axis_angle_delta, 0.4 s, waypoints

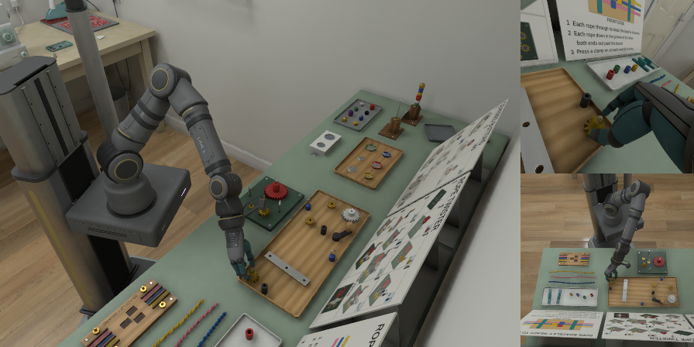R 479 -180 37, 39 1 -92, 1 -100 -1, 15, tips 13 20 104, 13 59 105, 5 36 62. Base. Camera 629 -724 826, -17 74 -65, 97 23 0

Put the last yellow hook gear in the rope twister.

position: 0.3 -0.1 -0.7; rotation: 0.47 -0.84 0.28 0.1; gripper: 1.2; thumb: 0.0 0.3 0.0; index: 0.0 -0.2 0.0; middle: 0.0 0.0 0.0
base: 0.0 0.0 0.0
